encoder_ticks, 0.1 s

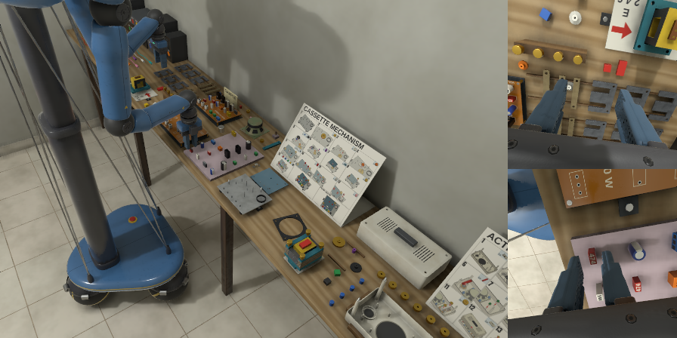R joints -17 -14 101 0 -87 106, 331 -137 40, 0 0 -100, 100 2 0, 25. L joints 23 8 103 0 -111 -23, 445 369 181, 0 0 -100, 0 100 0, 60. Torso joints 845. Base. Camera -253 -1360 1068, 46 60 -65, 82 -58 4
1850,1889,3200,2049,1053,3258,25,2307,2140,3222,2047,780,1787,60,845,0,0,2048

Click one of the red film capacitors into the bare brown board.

1852,1890,3191,2049,1060,3257,25,2307,2140,3222,2047,780,1787,60,845,0,0,2048
